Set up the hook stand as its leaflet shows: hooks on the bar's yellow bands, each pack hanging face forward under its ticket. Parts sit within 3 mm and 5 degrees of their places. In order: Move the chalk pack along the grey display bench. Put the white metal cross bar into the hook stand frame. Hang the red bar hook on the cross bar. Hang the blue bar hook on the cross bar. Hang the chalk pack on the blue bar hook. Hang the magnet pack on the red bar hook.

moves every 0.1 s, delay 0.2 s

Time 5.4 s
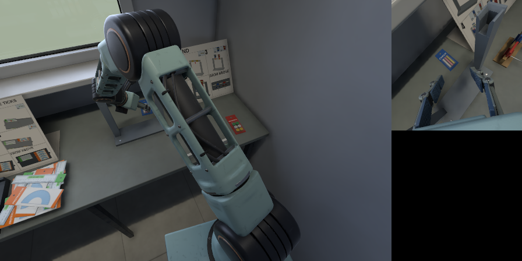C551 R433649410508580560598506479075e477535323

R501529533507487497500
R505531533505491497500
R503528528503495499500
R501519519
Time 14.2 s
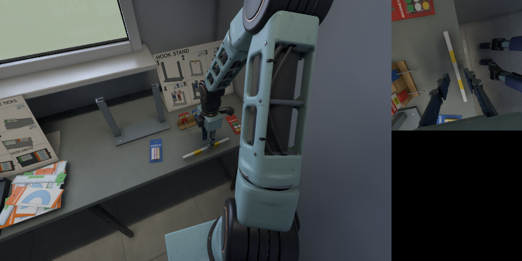C551 R512664371500600500543500410042e528521326

R500521499
R499526499500500500460
R499523500500500500460
R500515500501500500461
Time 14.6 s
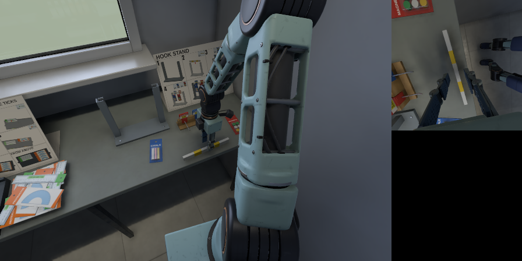C551 R512669371500600500543500410042e527524329

R501507500
R500502499500500500500
hold
hold
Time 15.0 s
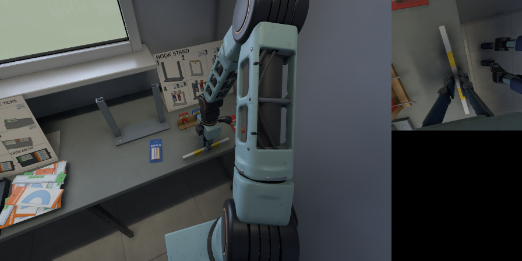C551 R511676371500600500543500410012e526528333

R500495500
R500488500
R499478500
R498470501
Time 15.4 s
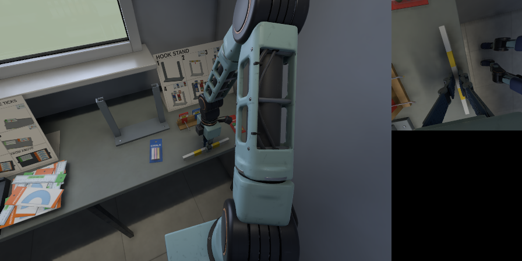C551 R512675371500600500543500410011e526528333

R492462506
R485458510499501500500
R480455513
R479456513500501500500
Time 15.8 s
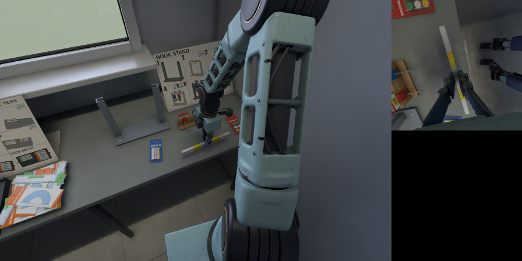C551 R510663372500600501543500410011e527521325

R477456514500501501500
R475457514
R474459515500501500500
R473459515
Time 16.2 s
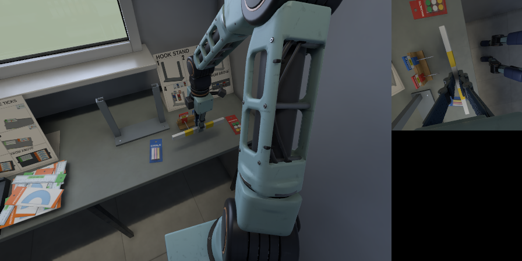C551 R501643378500600500541500409011e525514317

R472460515
R473461516
R473462517500501500500
R474463516
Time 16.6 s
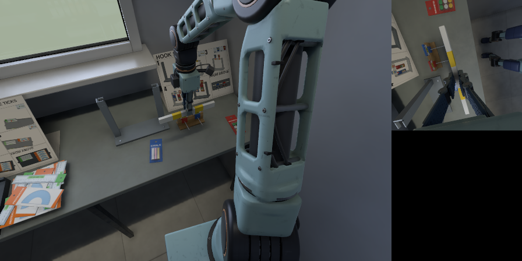C551 R490625384500600500540500408011e521512315

R480472512
R487482508
R495491504500500501500
hold
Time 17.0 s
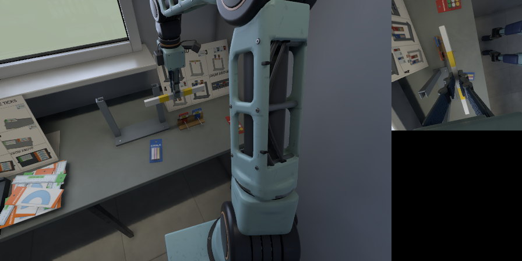C551 R479610391501600500539500408011e517514317

R500500500
hold
hold
hold
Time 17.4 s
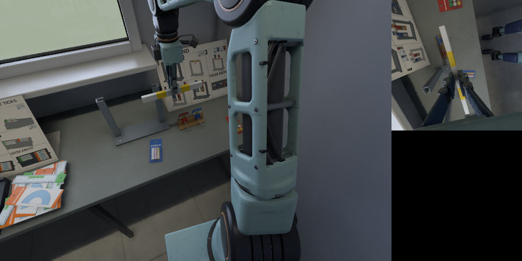C551 R478608392500600500539500408011e517514317

B500501500
B502506500
B504512500
B505518500
B506523500
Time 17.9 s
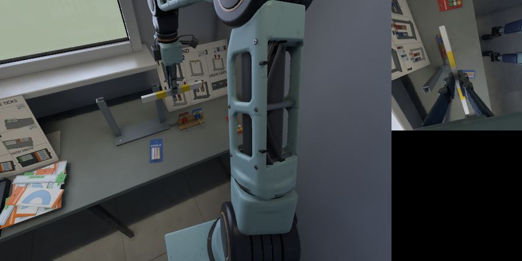C551 R478608392500600500539500408011e516514317

B508528499
B509532499
B510534500
B510535500
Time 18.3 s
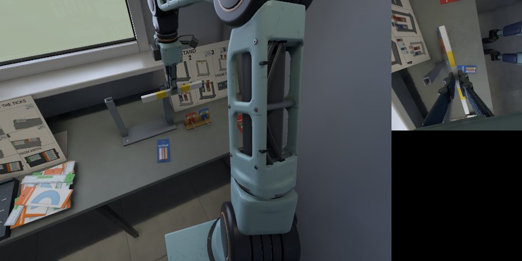C551 R478608392500600500539500408011e517514317

B510535499
B510534499
B509532500
B508529500
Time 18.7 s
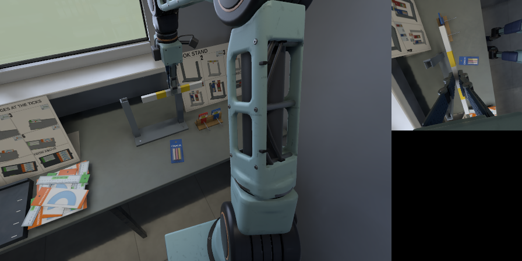C551 R478608392500600500539500408011e517514317

B507525500
B506519500
B504513500
B502508499
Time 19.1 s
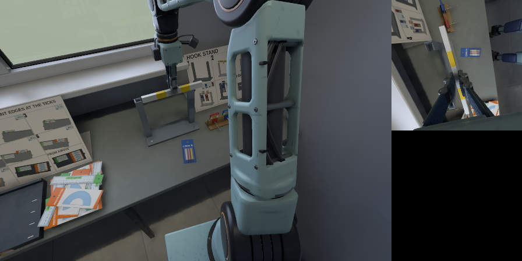C551 R478608392500600500539500408011e517514317

hold
hold
hold
R496499512
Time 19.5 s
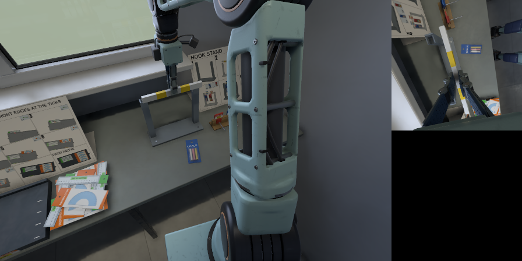C551 R478608392500600500539500408011e517514317

R491500524
R489507528
R489511524
R493507513
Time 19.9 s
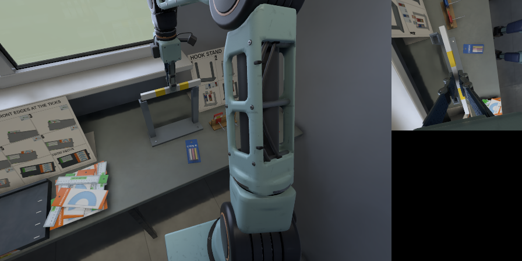C551 R476608397500600500539500408011e515518322

R498502505
R500499500
hold
hold
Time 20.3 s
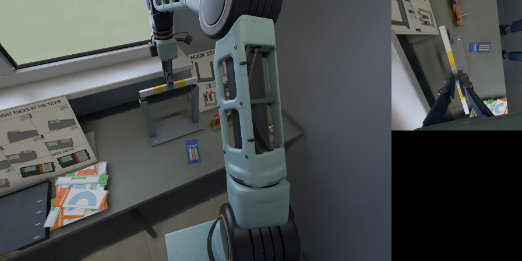C551 R473611403500600500539500408011e513523328

hold
R499505499
R499511499
R499513499
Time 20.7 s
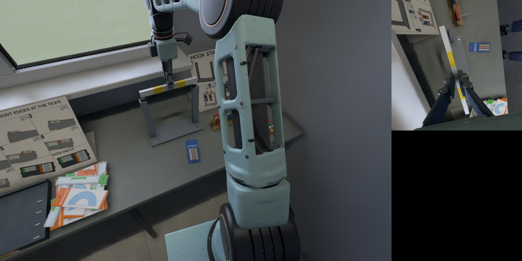C551 R473611403500600500539500408011e513523327

R500512499
R500513499
R500514499
R500512500
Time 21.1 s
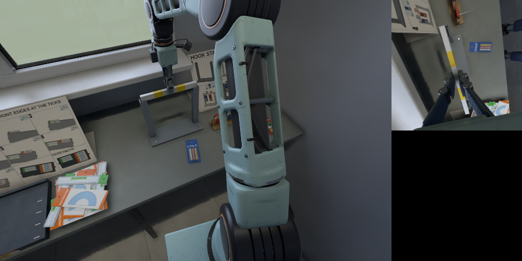C551 R473617403500600500539500408011e513524328

R500509500
R500505500
hold
R500501499500500500500
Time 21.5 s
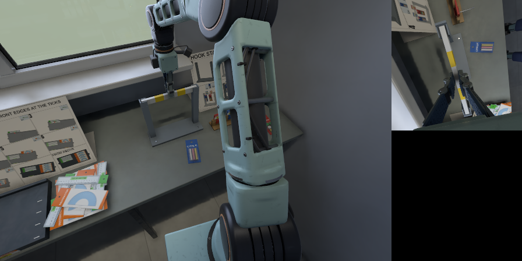C551 R473622403500600500539500408011e513525330

hold
R500501500500500500523
hold
R500501500
hold
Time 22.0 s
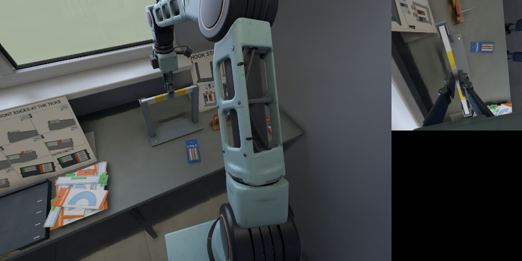C551 R473622403500600500540500408013e513525330

R500499500
R500493500
R501485500
R503475501
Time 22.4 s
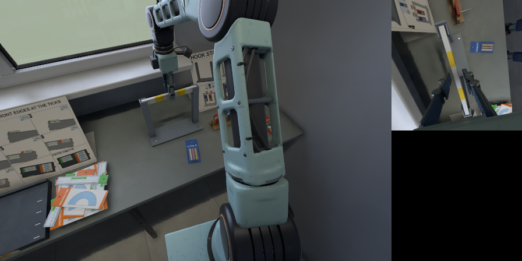C551 R473622403500600500539500408034e513525329

R509469502
R523469504
R538472507
R546480509
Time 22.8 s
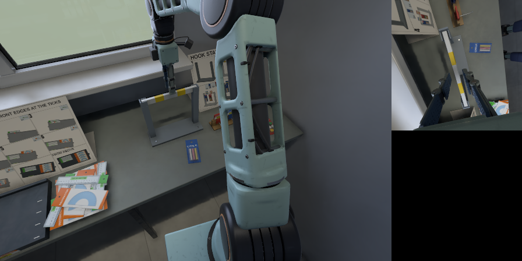C551 R475613403500600501539501408034e514522327

R547489510
R548502510
R549512509
R547521508
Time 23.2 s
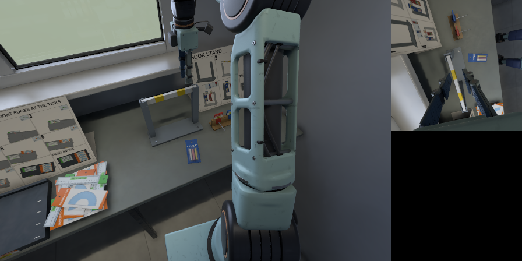C551 R493604406500600501539501408034e521519324

R541527507
R534536505
R528542504
R524547503500499500500
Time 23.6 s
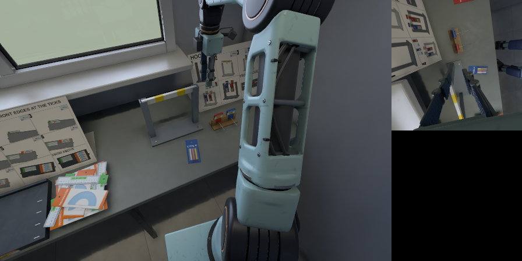C551 R512612409500600500539500408034e529521326

R520548502
R518551501
R516550501
R510543501
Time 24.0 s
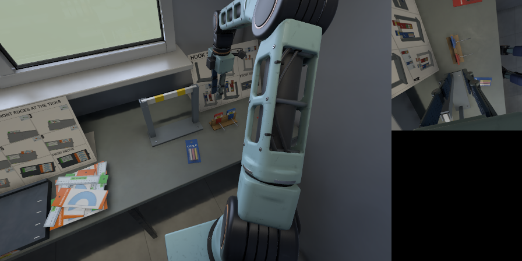C551 R523631411499600500540500409034e535527331

R504534500
R500519500
R500506500
hold
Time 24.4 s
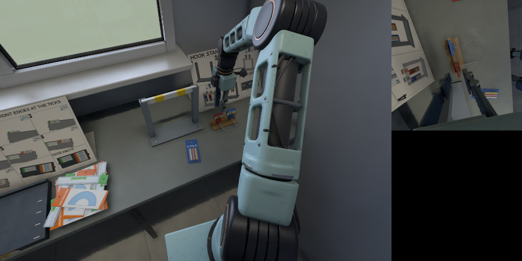C551 R528650411499600500540500409034e537534337

hold
hold
hold
R500505500
R499512499
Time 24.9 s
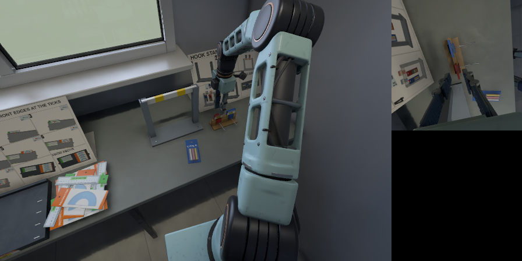C551 R528652411500600500540500409034e537535337

R499520499
R500523499500500500466
R500520499
R500514499
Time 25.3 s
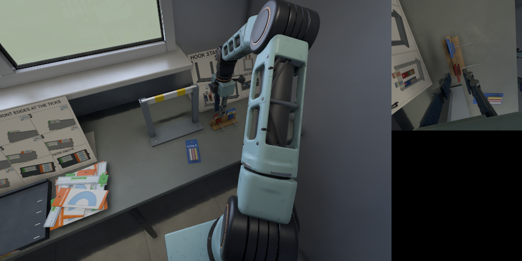C551 R528658411500600500540500409034e537537339

R500507500
R500502500
hold
hold
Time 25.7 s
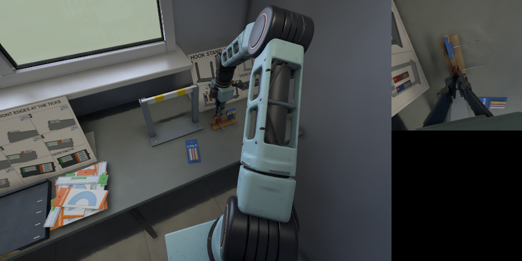C551 R528663410500600500540500409005e537540341

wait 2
R500493500
R500485500
R500476500
R499469500
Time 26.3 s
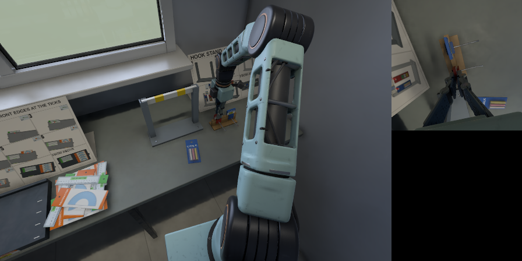C551 R528662410500600500540500409005e537540340

R494461498
R489456495
R484451492
R482450491
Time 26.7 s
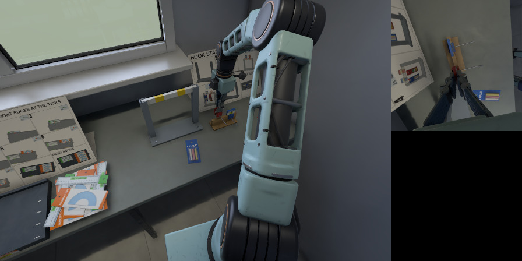C551 R527649410500600501540501408005e537533336

R481450492
R481450493
R479452493
R475456494
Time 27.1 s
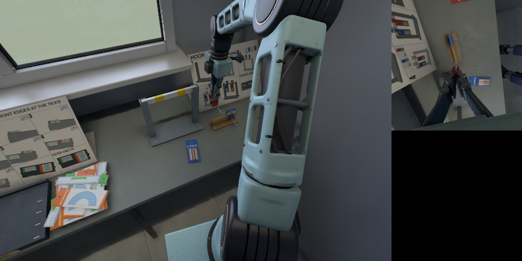C551 R519627407500600501540501408005e533523327

R468462498
R461469502
R454476504
R452485505
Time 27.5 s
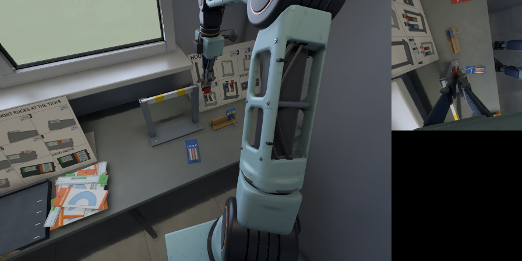C551 R508608405500600501540501408005e528517321

R457500505
R466512505
R482512503
R494504501
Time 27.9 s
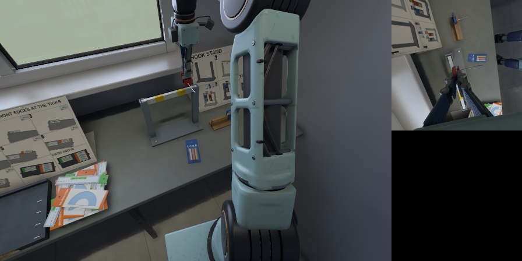C551 R489601407500600500540500408005e519521326

hold
hold
R500506500
R499511499500501500500
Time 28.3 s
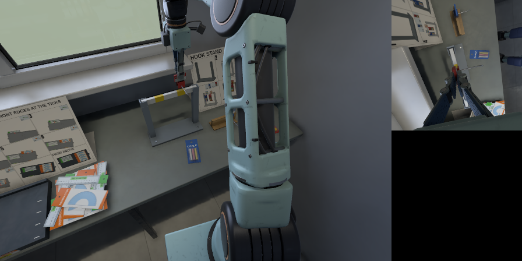C551 R484604408500600500540500408005e517522327

R500513500
R500513500
R500514500
R500514500
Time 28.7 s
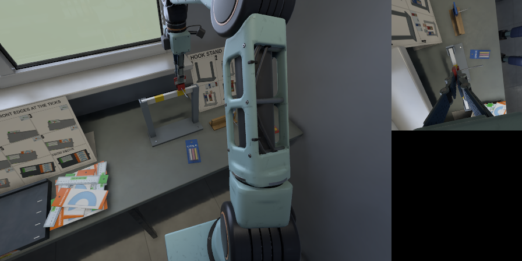C551 R484608407500600500539500408005e517523328

R500513500
R500510499
R500506500
hold
